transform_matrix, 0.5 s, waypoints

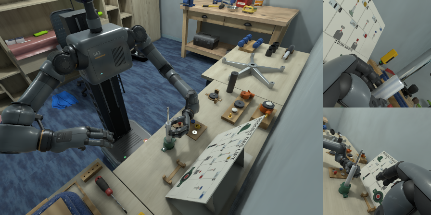R 507 -319 1041, 5 42 -91, 58 73 36, 96, tips 17 -13 122, 29 106 123, 6 107 125, -18 107 121. L 579 -17 904, -35 -94 0, -94 35 0, 20, tips 17 -29 123, 25 -65 124, 6 -65 124, -14 -43 56. Base. Camera 925 -381 1525, -53 49 -69, 70 71 -4
right matrix: -0.816 0.576 0.046 0.507 0.539 0.732 0.417 -0.319 0.206 0.365 -0.908 1.041; gripper: 0.096; thumb: 0.017 -0.013 0.122; index: 0.029 0.106 0.123; middle: 0.006 0.107 0.125; ring: -0.018 0.107 0.121
left matrix: -0.003 -0.938 -0.346 0.579 0.004 0.346 -0.938 -0.017 1.000 -0.004 0.003 0.904; gripper: 0.020; thumb: 0.017 -0.029 0.123; index: 0.025 -0.065 0.124; middle: 0.006 -0.065 0.124; ring: -0.014 -0.043 0.056
base: 0.000 0.000 0.000

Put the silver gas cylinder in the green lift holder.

right matrix: -0.817 0.575 0.046 0.507 0.539 0.732 0.417 -0.319 0.206 0.365 -0.908 1.041
left matrix: -0.006 -0.938 -0.345 0.579 0.005 0.345 -0.938 -0.017 1.000 -0.007 0.003 0.881; gripper: 0.005; thumb: 0.024 -0.066 0.106; index: 0.023 -0.047 0.118; middle: 0.006 -0.048 0.116; ring: -0.013 -0.043 0.056
